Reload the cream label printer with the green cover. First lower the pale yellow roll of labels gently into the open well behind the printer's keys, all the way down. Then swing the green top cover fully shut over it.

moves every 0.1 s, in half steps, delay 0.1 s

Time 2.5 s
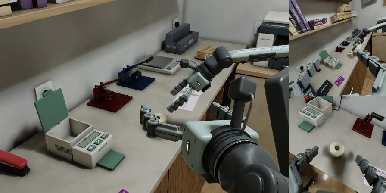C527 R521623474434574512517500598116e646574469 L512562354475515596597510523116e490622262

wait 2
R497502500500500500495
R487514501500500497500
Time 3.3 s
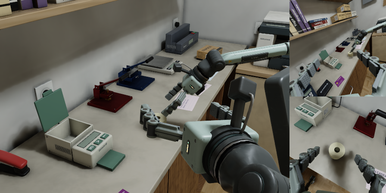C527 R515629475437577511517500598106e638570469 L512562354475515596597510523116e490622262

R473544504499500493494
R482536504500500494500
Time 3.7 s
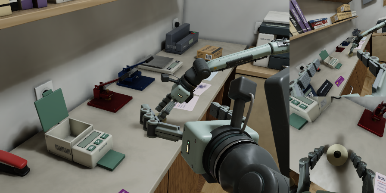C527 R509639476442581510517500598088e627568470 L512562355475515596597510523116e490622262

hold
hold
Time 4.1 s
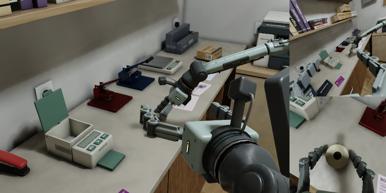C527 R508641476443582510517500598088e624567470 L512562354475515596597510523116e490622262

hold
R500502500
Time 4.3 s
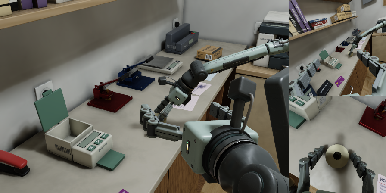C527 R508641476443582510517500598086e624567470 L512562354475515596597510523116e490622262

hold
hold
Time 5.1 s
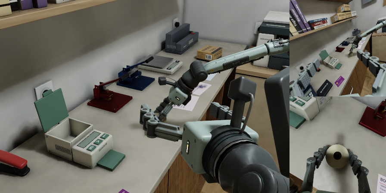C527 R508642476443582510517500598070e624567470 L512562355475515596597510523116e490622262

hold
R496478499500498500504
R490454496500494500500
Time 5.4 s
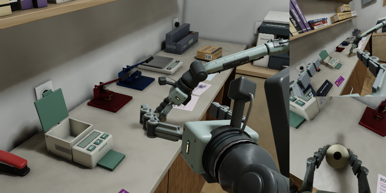C527 R508642476443582510517500598070e624567470 L512562355475515596597510523116e490622262

R472436489500490500500
R450430479500488500500
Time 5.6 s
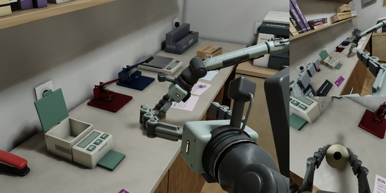C527 R507637476443582509515500599070e625567470 L512562355475515596597510523116e490622262

R428442470500486500500
R412458463500486500500e419494493
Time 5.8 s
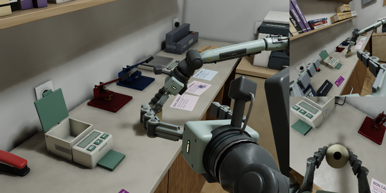C527 R502629474443582506511500599070e621566469 L512562355475515596597510523116e490622262

R405468462499486501500e412512503
R407470461500486503500e414526507
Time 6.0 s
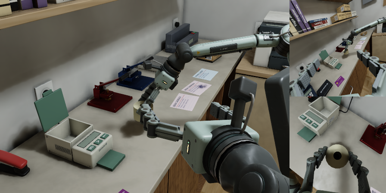C527 R492624469444583503505500600070e611565468 L512562354475515596597510523116e490622262

R407470461500486503500e412520495
R409474463500486503500e414512482
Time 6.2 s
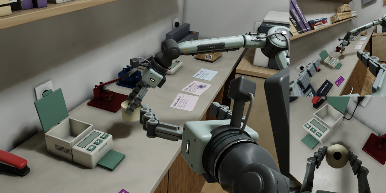C527 R482621465444583500499500600070e601567469 L512562355475515596597510523116e490622262

R431482473500490503500e435514486
R456492482500494503500e456528501
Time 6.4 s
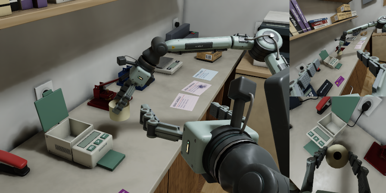C527 R471618461444583496494500600070e591568467 L511562354475515596597510524116e490622262

R467496487500496503500e465544516
R467496487501496501500e460560520
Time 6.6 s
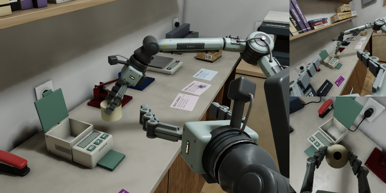C527 R466617459443582495491500600070e586571466 L512562354475515596597510523116e490622262

R469496486500494500500e452580523
R477498492e456586521
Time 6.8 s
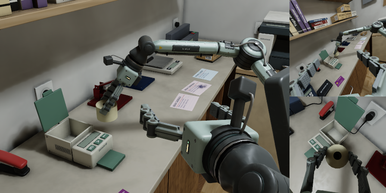C527 R462617457443582494490500599070e581578468 L512562354475515596597510523116e490622262

R489498500e479554513
Re497518506
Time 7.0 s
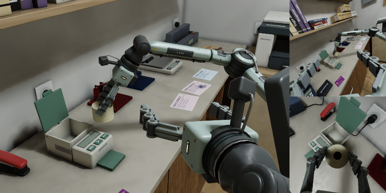C527 R460617456444583493488500599070e576587471 L511562355475515596597510523116e490622262

hold
hold
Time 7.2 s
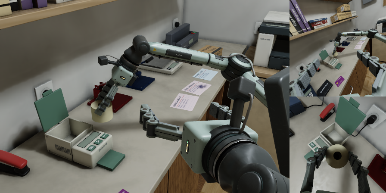C527 R459616456443582493488500599070e575589471 L511562355475515596597510523116e490622262

R500500500
hold
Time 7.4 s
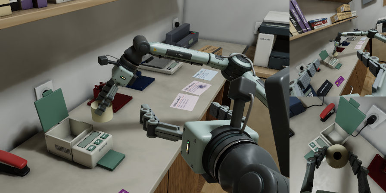C527 R459616456443582493488500599070e575589471 L511562355475515596597510523116e490622262

hold
hold
hold
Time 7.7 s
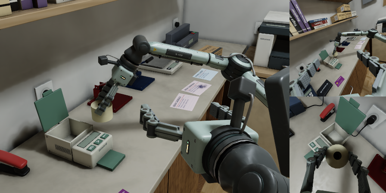C527 R459616456443582493488500599070e575589471 L511562355475515596597510523116e490622262

R521494504501494499500e520492506
R547488510501486496500e541482513
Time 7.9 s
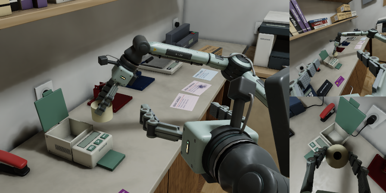C527 R460616456444582493487500599070e575589471 L511562355475515596597510523116e490622262

R574478517500478494500e559472517
R589474521501474493500e572464515
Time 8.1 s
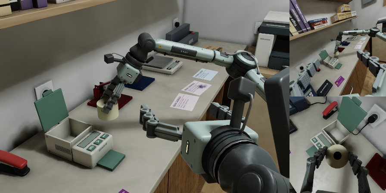C527 R466615458445583490481500598070e580587473 L511562355475515596597510523116e490622262

R598474524503474492500e575466513
R600474524503474492500e571480514
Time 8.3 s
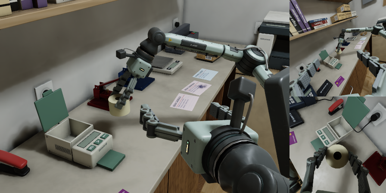C527 R477612460448584485471499596070e588584475 L512562355475515596597510523116e490622262

R602472525503474492500e565498517
R602472525503474492500e559508517
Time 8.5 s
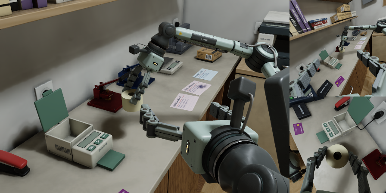C527 R488609463452586481462499592070e596581476 L512562354475515596597510523116e490622262

R600472527503476492500e559510514
R602474528501478493500e558512513
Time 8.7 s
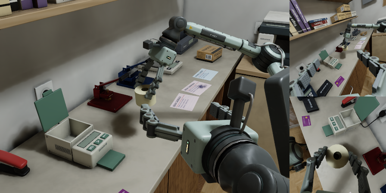C527 R499606465457587478453499588070e603582478 L512562355476515596597510523116e490622262

R602474528503480494500e559514511
R602474528503482494500e557514508
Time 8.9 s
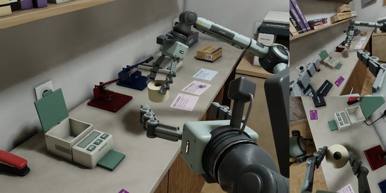C527 R510603469460588475446500584070e610584480 L512562355476515596597510523116e490622262

R602474528503482494500e554514506
R602476528503484494500e552518504
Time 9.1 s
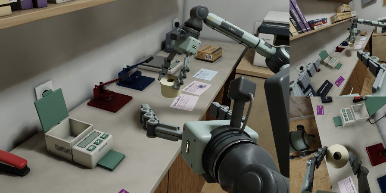C527 R521600472463589474441499581070e617586481 L512562355476515596597510523116e490622262

R602478528503486494500
R602480528503488494500
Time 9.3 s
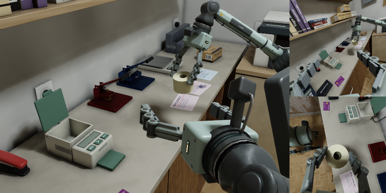C527 R533598475466590473436499577070e623588482 L512562355475515596597510523116e490622262

R603484527501488496500
R602488525501490496500
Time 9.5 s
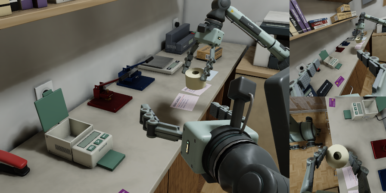C527 R544596478468590472433499574070e629590482 L512562355475515596597510523116e490622262

R586494521
R568498514501496499500
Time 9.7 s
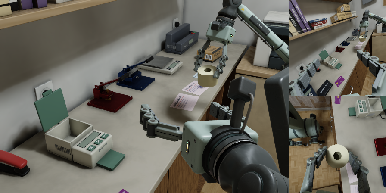C527 R555595480469591471431500572070e635593482 L512562355475515596597510523116e490622262

R559500511e541504490
R555504510e551494483
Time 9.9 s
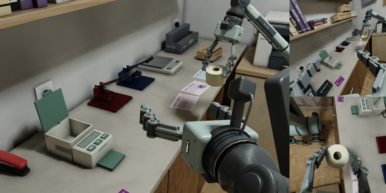C527 R561595481470591471430499571070e639596481 L511562355475515596597510523116e490622262

R552508507e548500483
R548514506e545506483
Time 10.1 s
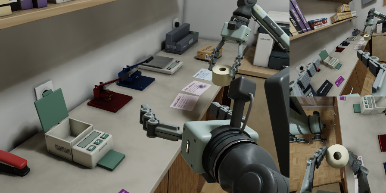C527 R568595482470591471430499571070e645596479 L512562354475515596597510523116e490622262

R545516506499502499500e540510486
R534518500e531518491
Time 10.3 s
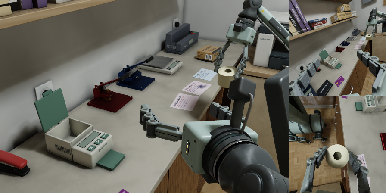C527 R573597483470591471430499571070e650597478 L511563355475515596597510523116e490622262

R523522497499504501500e523528497
R517524497499504501500e520532497
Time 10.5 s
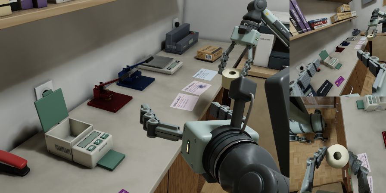C527 R576600483469591471430500572070e654599477 L512562354475515596597510523116e490622262

R518524496499504501500e517530497
R516524496497504503500e517532497
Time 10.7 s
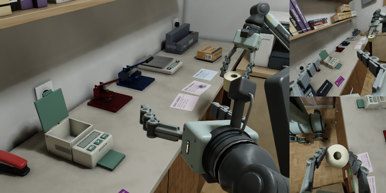C527 R578602482468590471432499573070e656603477 L512563355475515596597510523116e490622262

R508524494497502503500e510536501
R499524493496502501500e508526500
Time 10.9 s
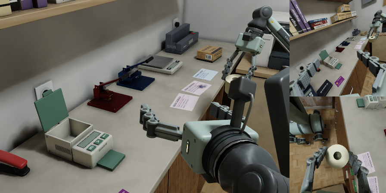C527 R579605482466589470433499574070e658607476 L512562354475515596597510523116e490622262

R491522492496502504500e521506490
R483530486493502507500
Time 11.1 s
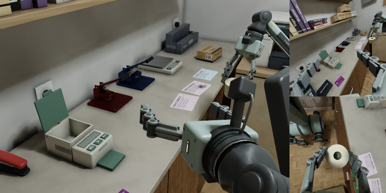C527 R579608481465588469433500575070e658611477 L511563355475515596597510523116e490622262

R469542483489502511500
R442544479484500518500
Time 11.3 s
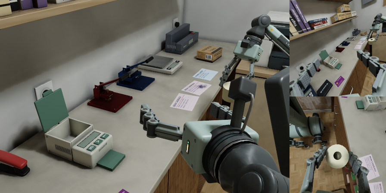C527 R576612479462586466434500575070e662609474 L512562354475515596597510523116e490622262

R418538475479498524500
R402528470479496524500
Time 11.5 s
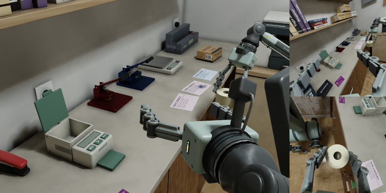C527 R569617477456581461434500575070e665608472 L512562354475515596597510523116e490622262

R397514470480496523500
R397502470484496518500
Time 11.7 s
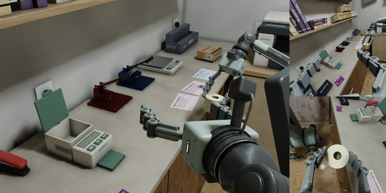C527 R558619473450573454432500574070e662610474 L512562355475515596597510523116e490622262

R395498472487498516500
R394496470489502511500
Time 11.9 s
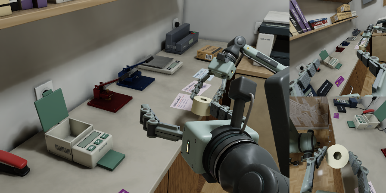C527 R547620470446567449431500572070e654616479 L512562355475515596597510523116e490622262

R394492470492504509500
R394490473496508507500
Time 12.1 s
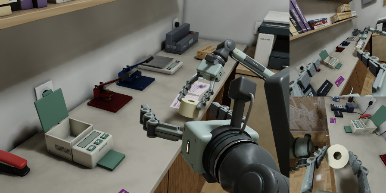C527 R535619467444563447432500573070e643624484 L512562355475515596597510523116e490622262

R395492475497510506500
R395492475499512501500
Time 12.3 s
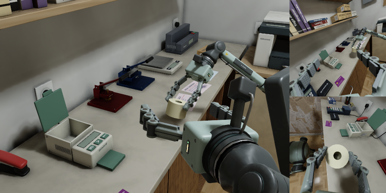C527 R523618464441562448434500575070e631629486 L512562355475515596597510524116e490622262

R395494475501514499500
R394494476503516497500
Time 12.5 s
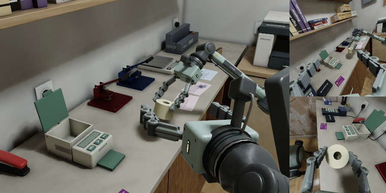C527 R512618461439562450437500577070e620631487 L512562355475515596597510524116e490622262

R395494478503518497500
R394496479504518496500
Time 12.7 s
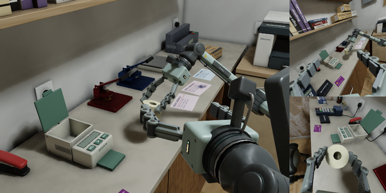C527 R500617459438564455441500581070e608631487 L512562355475515596597510524116e490622262

R394496479506520492500
R394496482507522490500
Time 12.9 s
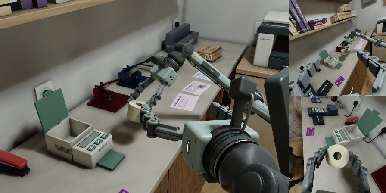C527 R489617456437566460447500585070e597629485 L512562355475515596597510524116e490622262

R394496482507524490500
R395498483506526489500
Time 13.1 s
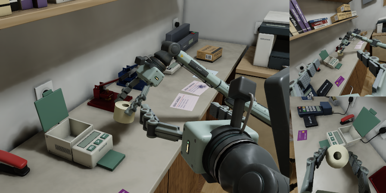C527 R477616454437570467454500589070e586625482 L512562355475515596597510524116e490622262

R395500483504526487500
R397500485506526486500
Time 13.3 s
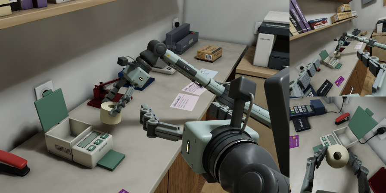C527 R466616452438574474462500592070e575621478 L512562355475515596597510524116e490622262

R402500487506526486500
R421500489504522490500
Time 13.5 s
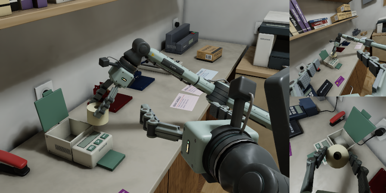C527 R454616451441578481471500596070e565615471 L511562355475515596597510524116e490622262

R445500493504516493500
R469500497501510496500
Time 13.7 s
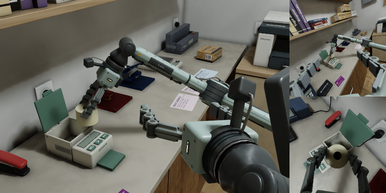C527 R447616450443581487478500597070e557610463 L511562354475515596597510524116e490622262

hold
hold
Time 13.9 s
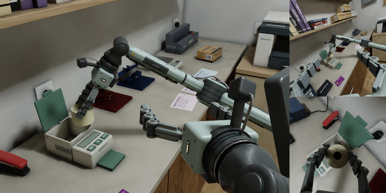C527 R444616450444582489480499598070e553607459 L511562354475515596597510523116e490622262

hold
hold
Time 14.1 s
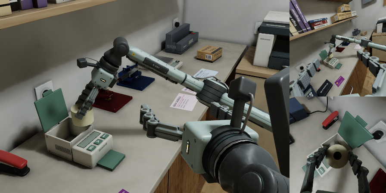C527 R444616450443582489481500598070e553607459 L511562354475515596597510523116e490622262

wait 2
R477504494
R455508489
